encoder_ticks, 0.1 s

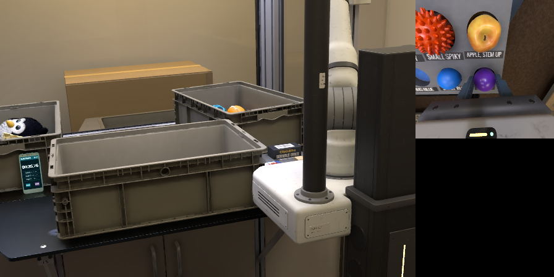R joints 26 36 141 -21 13 -9, 311 -140 44, -18 0 -98, 6 -100 -1, 48. Torso joints 561. Base. Camera -1005 674 626, 92 -27 -28, -30 -95 -5
2339,2459,3651,1814,2198,1951,48,561,0,0,2048

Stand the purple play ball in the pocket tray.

2339,2459,3651,1813,2198,1951,62,561,0,0,2048
